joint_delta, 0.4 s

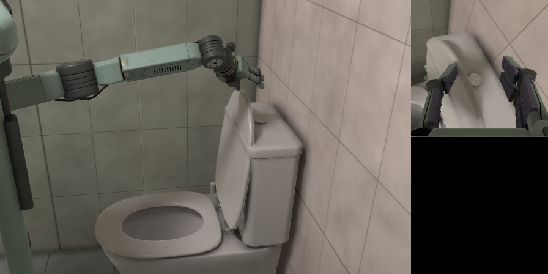R joints 77 93 77 34 141 63 -78, 273 -883 941, 36 -73 -58, -70 -62 35, 69. Torso joints 589. Camera -875 -137 1410, 80 -41 -43, -46 -89 1

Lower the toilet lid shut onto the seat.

R462466517573522504453488
